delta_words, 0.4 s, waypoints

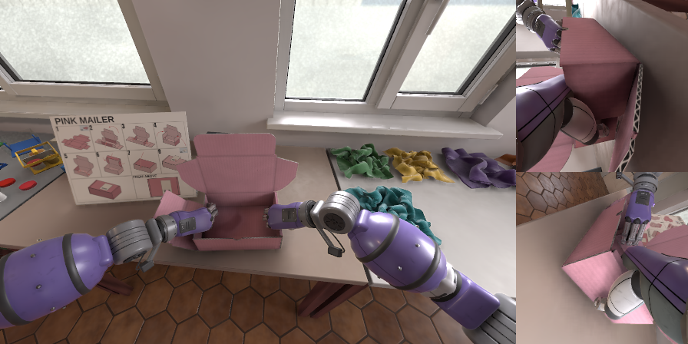R 62 486 287, -3 89 46, -100 -3 1, 4, tips 14 40 122, 20 58 124, 4 60 125, -12 61 121. L -167 479 317, -1 60 80, -100 3 -4, 0, tips 12 -41 123, 21 -53 125, 4 -53 124, -12 -53 121. Base. Head 0 43. Camera 1307, 0 68 73, 100 0 0

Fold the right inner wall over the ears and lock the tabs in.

R down 9 away 1 tipaway 10 ccw 1 tipleft 1 close 4t505527487i500488495m500494497r500498500 L left 2 down 9 near 1 tipaway 0t507470484i498517492m500508496r500503498 B500500500
